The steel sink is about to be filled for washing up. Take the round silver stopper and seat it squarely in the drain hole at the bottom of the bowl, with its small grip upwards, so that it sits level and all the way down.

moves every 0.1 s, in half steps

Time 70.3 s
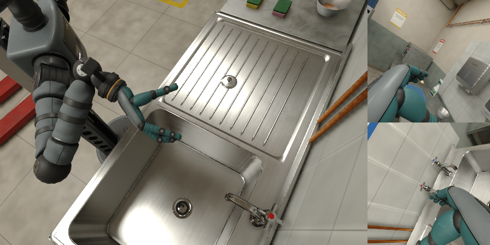C565 R484623318597521512503538408096t515488623i521606624m504606625r487607622l472604602e405637290 L451605481596516479475528407096t515512623i521394624m504394625r487393622l472396602e361637512

R498500501 L498500501
hold
hold
hold
R496498500
L496498500
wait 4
Ri501500500r500494501l500499500
Ri502500500m501500500r500467498l502482507
Rm502500500r502439474l505451500
Rm502500500r502446453l507438474
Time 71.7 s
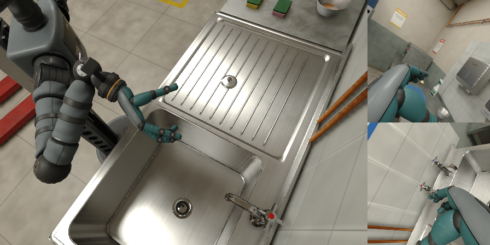C565 R484623318597521512503538408096t515488623i523605624m505606625r486568617l473581609e405637290 L451605481596516479475528407096t515512623i521394624m504394625r487393622l472396602e361637512

Ri501500500r504471452l505458454
Rr502494474l503487462
Rr500499492l501500483
Rr500500495l501500494
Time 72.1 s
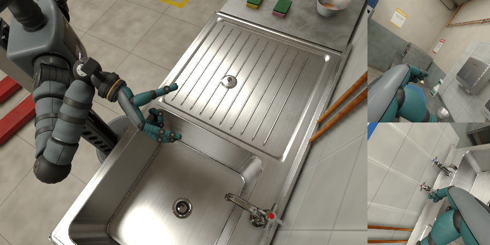C565 R484623318597521512503538408096t515488623i524605624m506606625r490540570l479539563e405637290 L451605481596516479475528407096t515512623i521394624m504394625r487393622l472396602e361637512

R497504499500498500500t500505501i500492501m500495500l500500496
R496514495503492503500t500510501i500486501m500489500
R492530490509484505500t500511501i500486500m500488500l500500499
R491544488510478504500t500513500i500489500m500488500
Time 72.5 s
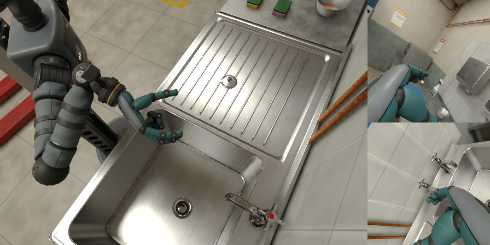C565 R483626317595523519508541409082t515497624i524592625m506596625r490540566l478539560e401641289 L451605481596516479475527407096t515512623i521394624m504394625r487393622l472396602e361637512

R494554491514474503500t500512500i500488500m500488500
R497566497518472501500t500512500i500487500m500488500
R500574506521472498500t500513500i500488500m500488500
R507578517524474495500t500511500i500495500m500488500e438548512
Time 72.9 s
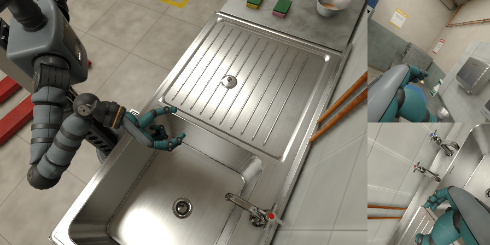C565 R483641318589520541526552419052t515512624i524577625m506581625r490540566l479539560e387655289 L451605481596516479475528407096t515512623i521394624m504394625r487393622l472396602e361637512

R514578529526476494500t500510500i500495500m500490500
R519578542527478491500t500502500i500496500m500495500 L498500501
R526576554527480491500t500503500m500497500
R532572563528482495500t500501500i500499500
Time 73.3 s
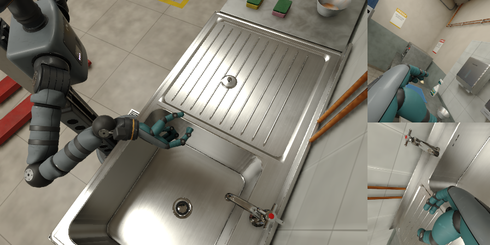C565 R487657327581505558542565436037t515520624i524571625m506572625r490540566l479539560e380662292 L451605481596516479475528407096t515512623i521394624m504394625r487393622l472396602e362637512

R535566572527486498500t500507499i500497499m500496499r500501498l500500499
R538556579522488502500t499500500i500499500m500499500r500501500l501500500
R538544578518488508500t500501500i500501500m500501500
R533530566513492510500
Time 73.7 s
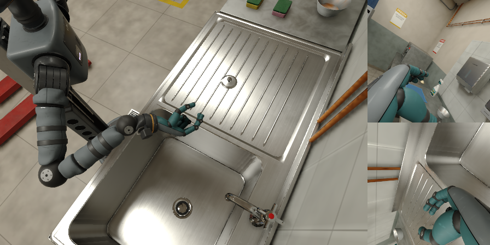C565 R495670344575494566546576454032t515523624i524570625m506570625r490541566l479539560e391663292 L451605481596516479475527407096t515512623i521394624m504394625r487393622l472396602e362637512

R529522557507494512500i500501500
R527518552503494514500
R522512543501496513500e560484510
R519506537497496514500e549516521
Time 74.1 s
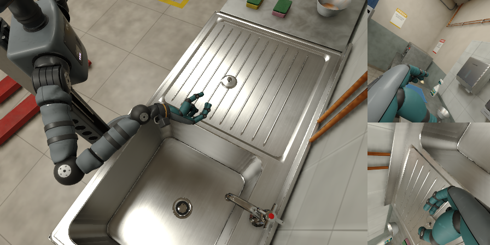C565 R501674355573497569542581459033t515523624i524571625m506571625r490541566l479539560e405658293 L451605481596516479475528407096t515512623i521394624m504394625r487393622l472396602e362637512

R517508538498496516500e546536529
R518508540498494516500e546540535
R524506549493494520500e562536546
R528502558486492525500
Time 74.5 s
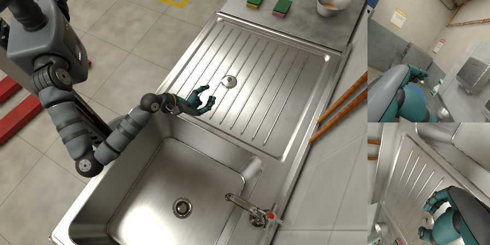C565 R506677363570508571533585458033t515523624i524571625m506571625r490541566l479539560e416666301 L451605481596516479475528407096t515512623i521394624m504394625r487393622l472396602e361637512

R528500560483490526500
R527498556478490526500
R524498549475490523500
R520498544471492520500
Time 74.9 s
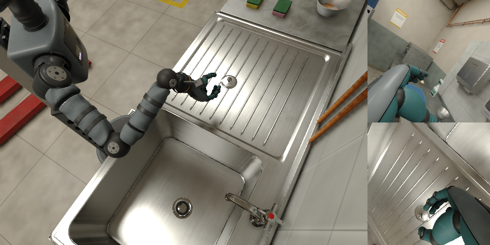C565 R512678376561532573519583448033t515523624i524571625m506571625r490541566l479539560e434667316 L451605481596516479475527407096t515512623i521394624m504394625r487393622l472396602e361637512

R517498538471492518500
R515500533469492515500
R514504529468492511500
R513506527467490509500
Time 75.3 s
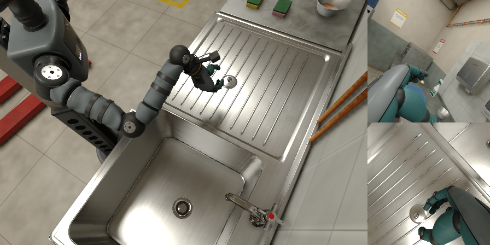C565 R516680385550558565513569428033t515523624i524571625m506571625r490541566l479539560e445661330 L451605481596516479475527407096t515512623i521394624m504394625r487393622l472396602e361637512

R510508526466490507500
R507510523465492503500
R506510521465492499500e520472546
R507512519466490496500e518466538
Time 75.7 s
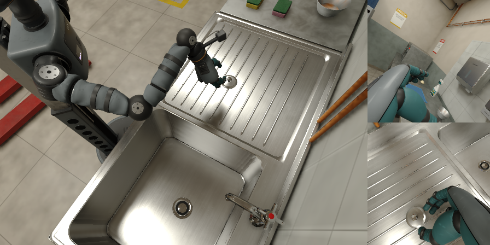C565 R518683390544573552516551415033t515523624i524571625m506571625r490541566l479539560e451655341 L451605481596516479475527407096t515512623i521394624m504394625r487393622l472396602e361637512

R506514515465490494500e515468537
R503516514467490492500e510478535
R502518514468490489500e506484530
R501520513468488489500e506484532
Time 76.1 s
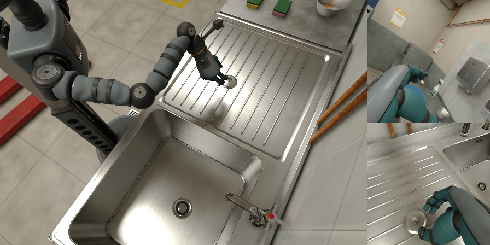C565 R520687394545583533526523406033t515523624i524571625m506571625r490541566l479539560e453650348 L451605481596516479475527407096t515512623i521394624m504394625r487393622l472396602e361637512

R501518508472490490500e505486528
R500514506478492489500e504484522
R500512504484494491500e503486518
R499508503488494496500
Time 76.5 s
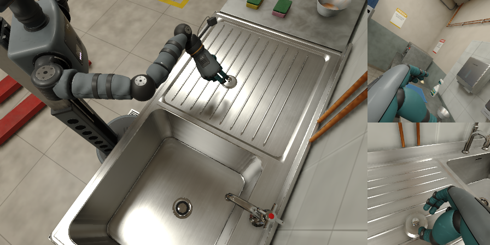C565 R521691395549585520533503406033t515523624i524571625m506571625r490541566l479539560e454647352 L451605481596516479475527407096t515512623i521394624m504394625r487393622l472396602e361637512

R497504499493498499500
hold
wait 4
R497498497
R496498495
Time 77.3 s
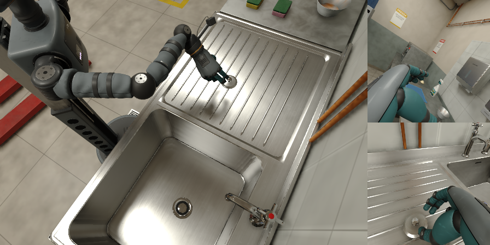C565 R521691395549585518534500406033t515523624i524571625m506571625r490541566l479539560e454647353 L451605481596516479475527407096t515512623i521394624m504394625r487393622l472396602e361637512

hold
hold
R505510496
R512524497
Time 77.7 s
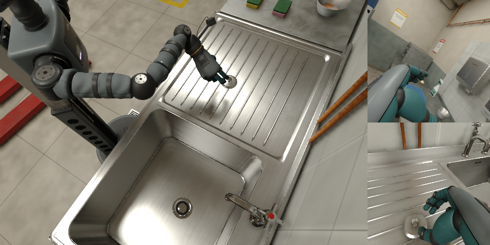C565 R521692395550585518534500406033t515523624i524571625m506571625r490541566l479539560e454647353 L451605481596516479475527407096t515512623i521394624m504394625r487393622l472396602e361637512

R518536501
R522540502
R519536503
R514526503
